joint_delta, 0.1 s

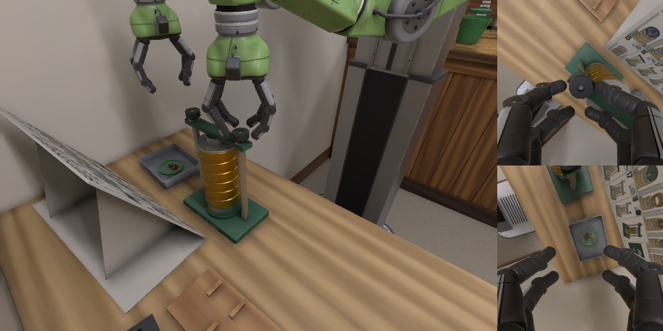R joints 1 11 60 43 117 151 130, 581 -211 261, 0 0 -100, 97 -24 0, 60, tips 18 -38 147, 18 38 147, -18 38 147, -18 -38 147. L joints -18 21 38 56 64 -153 -142, 572 35 238, 0 0 -100, 70 -71 0, 35, tips 19 26 147, 18 -25 147, -18 -14 143, -18 14 143. Torso joints 842. Camera 830 355 464, -51 -61 -60, -75 66 -3

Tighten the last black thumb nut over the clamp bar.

R500500500500500500500501t500500500i500500500m500500500r500499500 L500501501497498502509501t500500500i500499500m500490503r500510503
